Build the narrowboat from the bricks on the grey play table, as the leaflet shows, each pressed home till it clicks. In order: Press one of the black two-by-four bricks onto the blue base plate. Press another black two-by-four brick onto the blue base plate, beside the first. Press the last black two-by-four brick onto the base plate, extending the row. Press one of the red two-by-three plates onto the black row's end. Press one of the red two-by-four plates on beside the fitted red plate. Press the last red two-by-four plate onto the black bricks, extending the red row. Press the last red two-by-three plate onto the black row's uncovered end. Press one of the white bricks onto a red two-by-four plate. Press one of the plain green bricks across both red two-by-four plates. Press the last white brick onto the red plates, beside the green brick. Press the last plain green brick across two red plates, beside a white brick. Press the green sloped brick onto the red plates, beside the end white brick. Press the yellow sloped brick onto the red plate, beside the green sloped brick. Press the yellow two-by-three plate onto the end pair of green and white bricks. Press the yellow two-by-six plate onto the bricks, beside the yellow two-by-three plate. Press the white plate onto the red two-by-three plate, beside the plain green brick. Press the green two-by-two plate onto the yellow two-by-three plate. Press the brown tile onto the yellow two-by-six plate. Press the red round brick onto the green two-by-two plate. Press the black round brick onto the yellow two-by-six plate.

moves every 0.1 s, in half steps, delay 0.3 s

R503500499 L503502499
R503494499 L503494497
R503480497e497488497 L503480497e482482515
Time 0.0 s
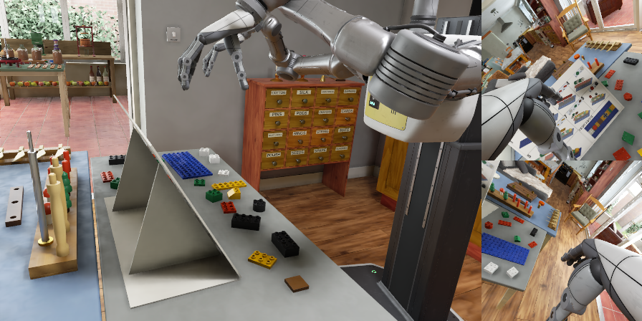C519 R490536587500600500401500483104t509490633i525612635m507613635r489613631e562531651 L490526443500600499599500517103t509510633i525388635m506387635r489387631e567513381

R503462497e497470497 L503464497e484464516
R505450498e497458497 L505454498e482454515
R505452498e497460497 L505454498e482454515
R503456499e497462497 L503458499e482456515
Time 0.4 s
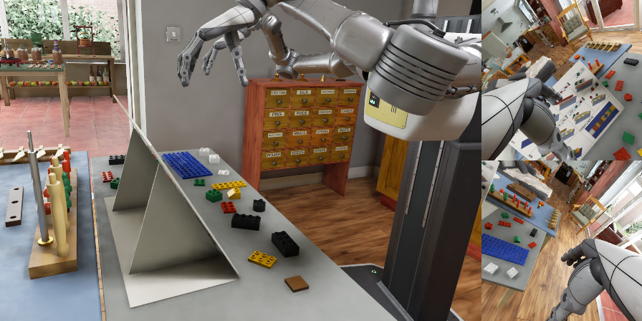C519 R490533587500600500401500484104t509490633i525612635m507613635r489613631e562530651 L490523443500600499599500517103t509510633i525388635m506387635r489387631e567511381

R503470499e499476497 L503472499e482470515
Re499492497
L503500497
hold
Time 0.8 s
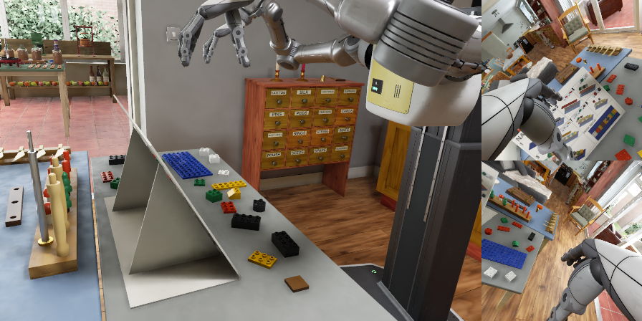C519 R490523587500600500401500484104t509490633i525612635m507613635r489613631e562520651 L490514443500600499599500517103t509510633i525388635m506387635r489387631e567501381

hold
hold
B501499501
R503500497 B503492507
B507481516
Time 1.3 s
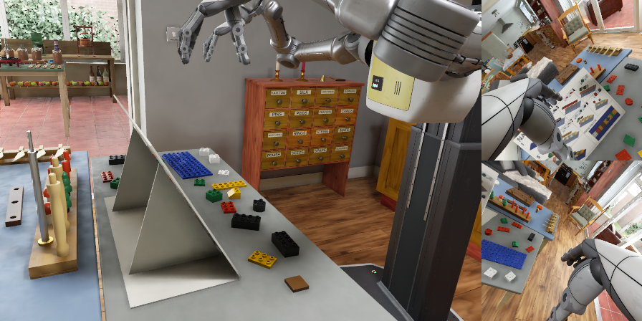C519 R490523587500600500401500483104t509490633i525612635m507613635r489613631e562518651 L490513443500600499599500517103t509510633i525388635m506387635r489387631e568500381

B512470526
B518460535
B521451542
B524444548
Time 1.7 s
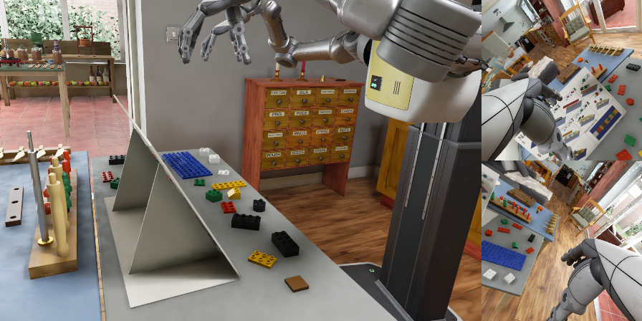C519 R487522586500600500402500481104t509490633i525612635m507613635r489613631e557518652 L490513442500600500598500519103t509510633i525388635m506387635r489387631e568500382

B527441552
B528439554
B527440553
B525444550
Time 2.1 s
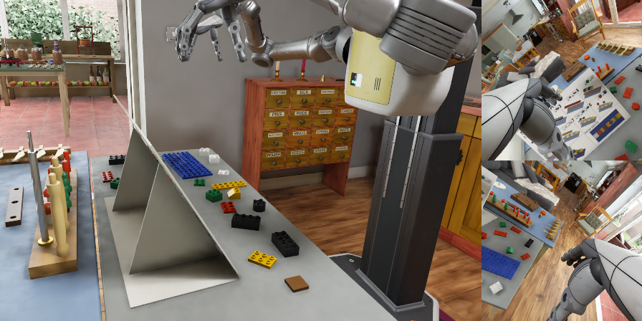C519 R468523587500600500405500470104t509490633i525612635m507613635r489613631e528518657 L488513445500600499595500530103t509510633i525388635m506387635r489387631e573500392

B522449544
B518457538
B514466530
B510478520
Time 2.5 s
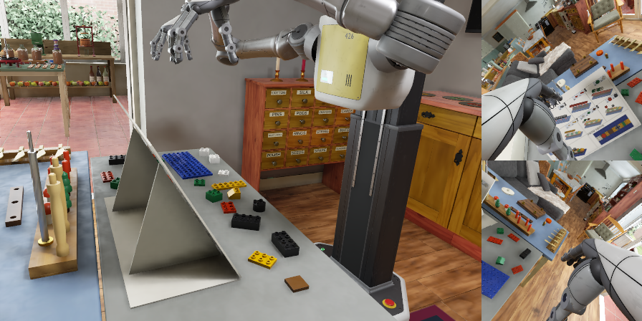C519 R442523580500600500410500456104t509490633i525612635m507613635r489613631e491518660 L484513443500600499590500545103t509510633i525388635m506387635r489387631e577500405

B505489509
hold
hold
hold
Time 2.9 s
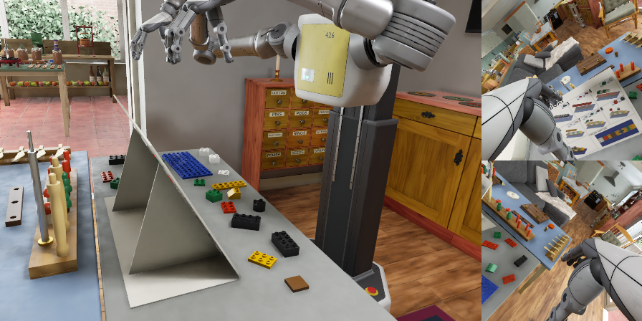C519 R428523575500600500415500448104t509490633i525612635m507613635r489613631e470518659 L482513442501600499585500552103t509510633i525388635m506387635r489387631e579500412

hold
hold
hold
hold
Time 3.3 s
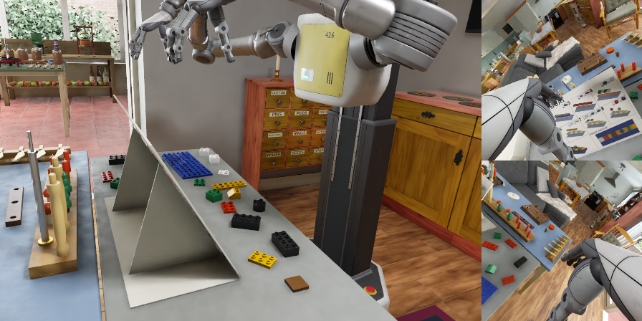C519 R429522575500600500415500447104t509490633i525612635m507613635r489613631e469518659 L483513442500600499585500553103t509510633i525388635m506387635r489387631e579500413

hold
hold
hold
R503500500 L503502500
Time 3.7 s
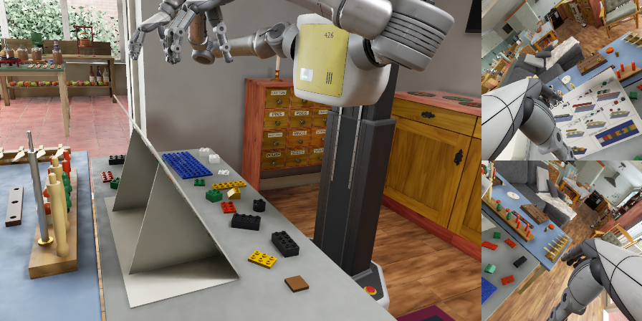C519 R428523575500600500415500448104t509490633i525612635m507613635r489613631e469518659 L482513442501600499585500553103t509510633i525388635m506387635r489387631e579500413

Li498500500m499514500r500505501
Li495500500m498542489r499529498
L504500498i493500500m500559463r499563474
Li494500500m501545449r501560447
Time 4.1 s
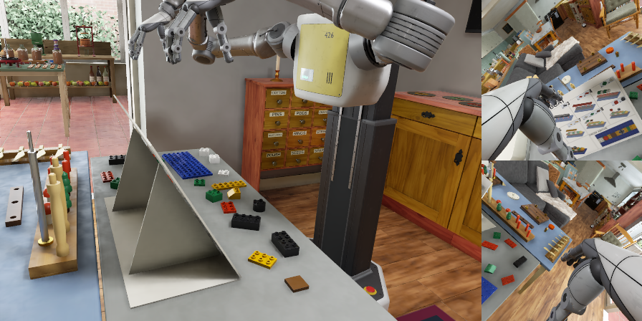C519 R428523575500600500415500448104t509490633i525612635m507613635r489613631e469518659 L483513442501600499585500553103t509510633i525388635m506388635r489387631e579500413

Lm502520460r505531448
Lr502507471
hold
Lr500500495
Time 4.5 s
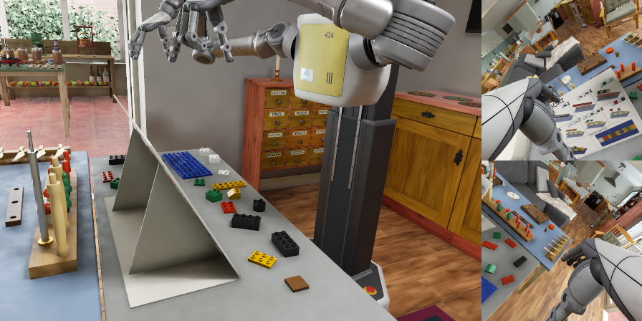C519 R428523575500600500415500448104t509490633i525612635m507613635r489613631e469518659 L483513442500600499585500553074t509510633i517388634m506451590r490455591e579500413

hold
hold
hold
hold
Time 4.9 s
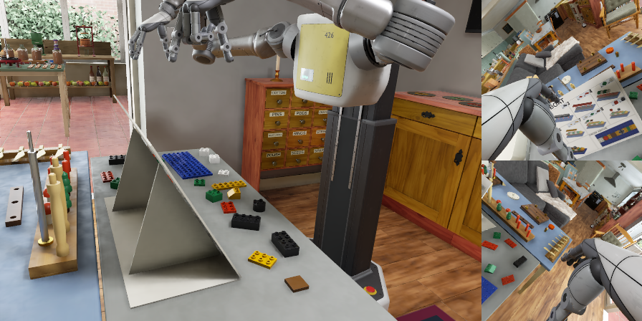C519 R428523575500600500415500448104t509490633i525612635m507613635r489613631e469518659 L483513442500600499585500553073t509510633i517388634m506453581r490457572e579500413

Ri499500500m500496500
Ri497500500m499475496r499483501
Ri494500500m499446477r499454491
Ri493500499m500445458r500435460
Rm501467455r501453443
Rm501489474r502481455
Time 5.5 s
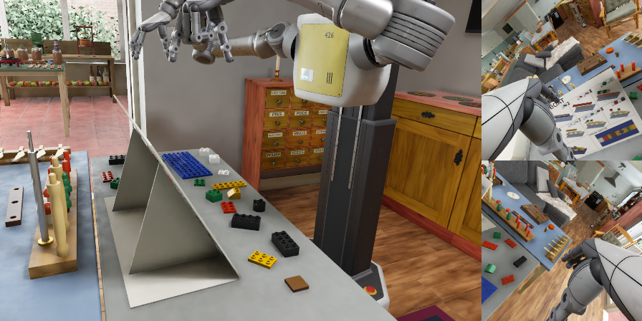C519 R428523575500600500415500448097t509490633i523612635m506594633r488601632e469518659 L483513442500600499585500553073t509510633i517388634m506453581r490456571e579500413

Rm501497490
Rm500499494r500500494
hold
hold
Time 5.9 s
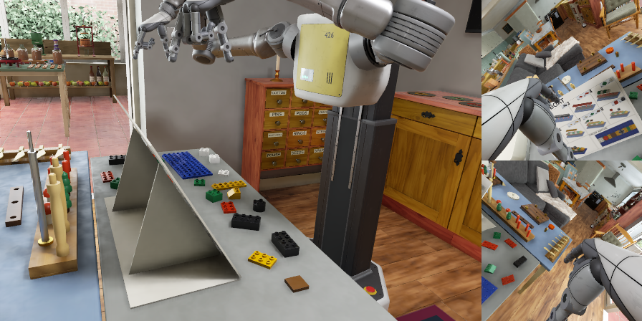C519 R428523575500600500415500448074t509490633i517612634m506548586r489543575e469518659 L483513442500600499585500553073t509510633i517388634m506453581r490456571e579500413

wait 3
R501510487500494500500t501504501i500492502 L508514497500496500500t501496500i500507501
R497520479500488500500t501508501i499489502 L514528494501492501500t501492501i499510501
R494536471499480499500t502510501i500487501 L519544490503486503500t502490501i500512501
R489546464497472497500t502510500i500489499 L525558490503482503500t502490500i500510500
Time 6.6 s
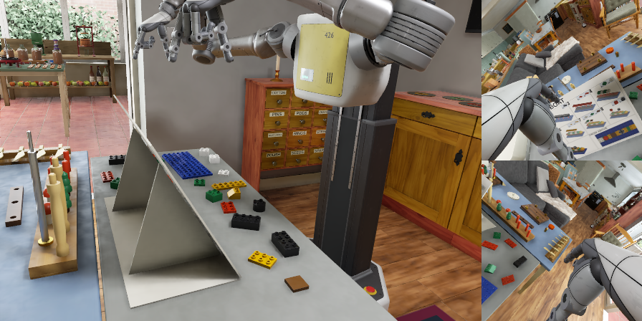C519 R428523575500600500415500448074t509490633i517612634m506547580r489543572e469518659 L483513442500600499585500553073t509510633i517388634m506453581r490456571e579500413

R486556458497466497500t501509500i500490496 L531572490503476503500t502490499i500510496
R483562456496464499500t502509497i500491493 L533582490504472504500t502490496i500510493
R485564454496462499500t502509493i500491490 L538588488504470504500t502490493i500510491
R485562454497462497500t502510490i500491492 L539588486504470504500t502490490i500509492
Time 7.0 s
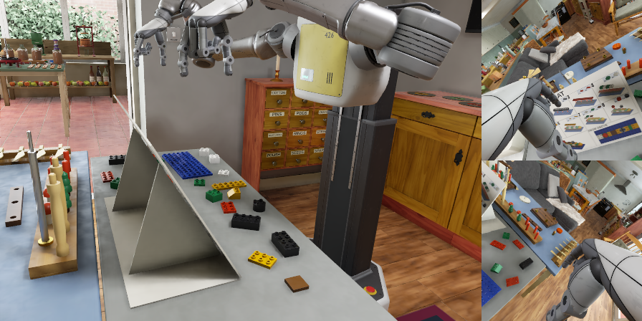C519 R426529570501600499423500436054t510501634i516597635m506547580r489543572e468523657 L486521441499600501580500560055t510499634i516402635m506453581r490456571e582505412

R483560453497462497500t502509491i500491496 L538588488504470504500t502491492i500509495
R483562453497462497500t502510495i501490499 L538588488504470504500t502491495i501510498e498546509
R483562453497462497500t502509498i501494500 L536588489503470503500t502492499i501505500
R485562454497464497500i501496500 L536588489503470503500i501505500
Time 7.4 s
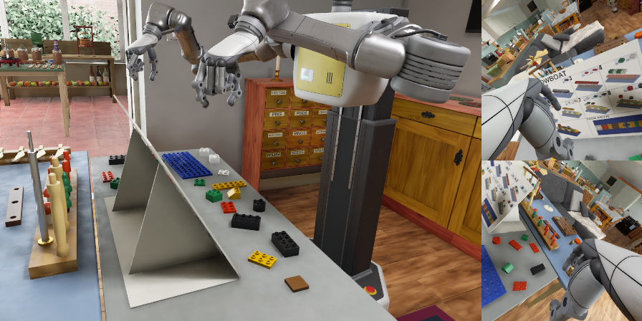C519 R422542561504600498443500418035t513514627i516583625m506547580r489543572e468531651 L493538439496600503565501576033t513485627i516417625m506453581r490456571e589515411

R485562454498464496500t501504500i500498500 L536590489502470504500t500496500
R485562454498462496500t501504500 L536590489502472504500t501497500i500502500
R484564451497462497500t500501499i501494498m500500499r500501499 L533590490502474504500t499502499i500503499m500500499e498554517
R484564451499462499500t500501500i500499500m501500500r500501500 L531590490503474505500t500498499i501507498m500500497r500500498e497552519
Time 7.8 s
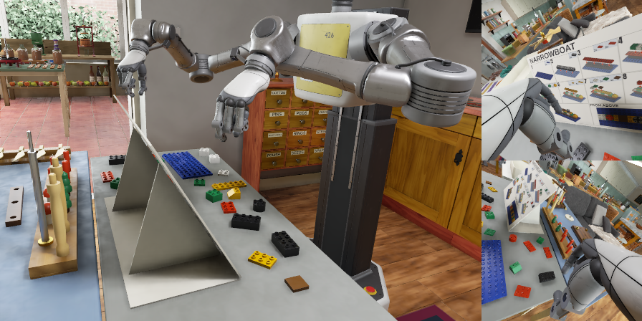C519 R418555551507600498468500405020t515525622i518574624m506547580r489543572e465537642 L499556437492600504547500588019t515475622i518425624m506453581r490456571e595526412

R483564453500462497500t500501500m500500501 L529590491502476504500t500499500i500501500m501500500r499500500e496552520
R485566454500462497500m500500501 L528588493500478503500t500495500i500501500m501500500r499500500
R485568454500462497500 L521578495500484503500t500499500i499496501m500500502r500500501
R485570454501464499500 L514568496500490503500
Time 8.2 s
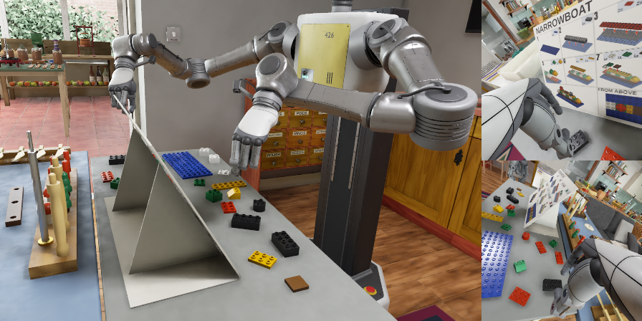C519 R414569541511599499495500400015t516528622i518570623m507547580r489544571e462541629 L506575435488599504529500596016t516474622i518430623m506453579r490456571e601537415

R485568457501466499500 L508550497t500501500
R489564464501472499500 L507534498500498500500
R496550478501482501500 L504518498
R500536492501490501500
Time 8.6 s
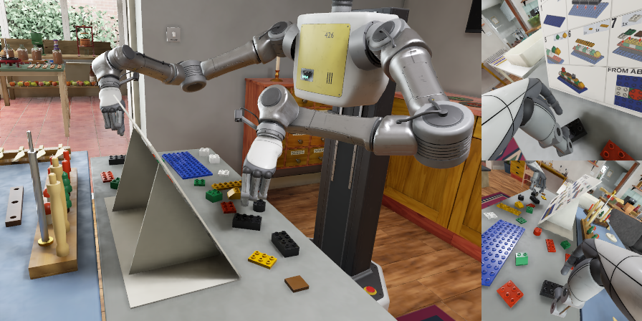C519 R410583532514599503523500403015t516529622i518572624m507547581r489544571e459542611 L510591434485599502517500599014t516471622i518428623m507453580r489456571e604546418

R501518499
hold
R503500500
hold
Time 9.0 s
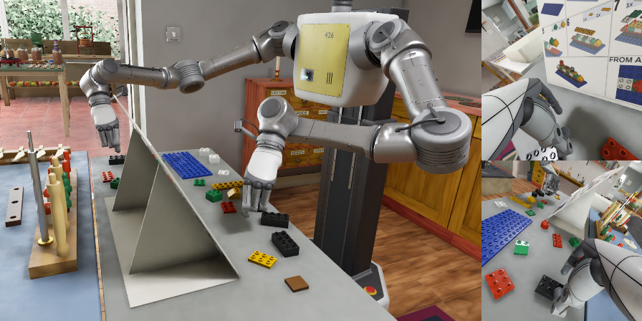C519 R408594527515599506537500407015t516529622i518572624m507547581r489544571e459541597 L510595434486599502516500599015t516471622i518427623m507453580r489456571e605548419

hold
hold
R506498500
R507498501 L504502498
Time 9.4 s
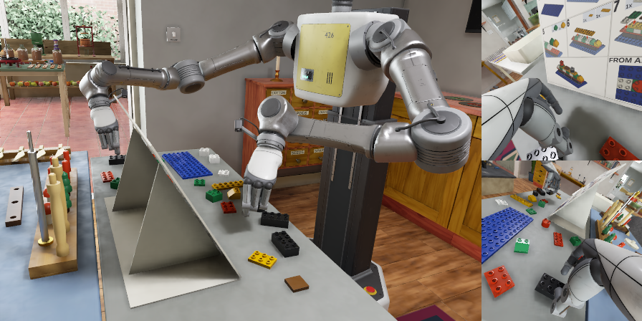C519 R408595526514599506538500407015t516529622i518572624m507547581r489544571e459541596 L510595434486599502516500599015t516471622i518427623m507453580r489456571e605548419

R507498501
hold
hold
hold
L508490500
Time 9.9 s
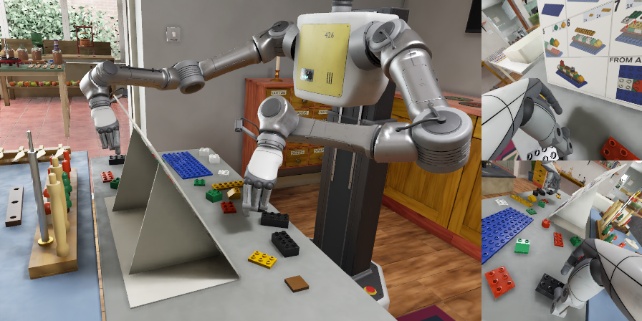C519 R408595527514599506537500407015t516529622i518572624m507547581r489544571e459541596 L510595434486599502516500599015t516471622i518427623m507453580r489456571e605548419

L517480502e486490495
L542478507e504488493
L560484513e521492495
L569498516501502501500e531500501
L566516513e530506505
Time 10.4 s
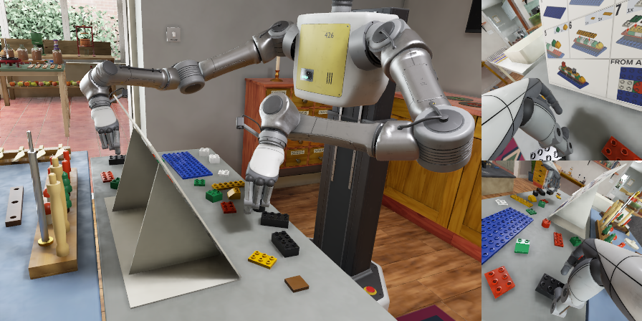C519 R408595527514599506537500407015t516529622i518572624m507547581r489544571e459541596 L512593434485599502516500599015t516471622i518427623m507453580r489456571e606547418

L544528507e513512506
L521528503
L508520500
hold
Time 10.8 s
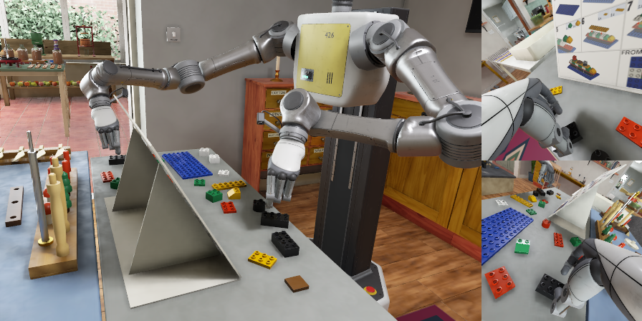C519 R409595527514599506538500407015t516529622i518572624m507547581r489544571e459541596 L524592437485599502517500599015t516471622i518427623m507453580r489456571e617544417

hold
hold
L501516499
L500528500t500499500i500502500
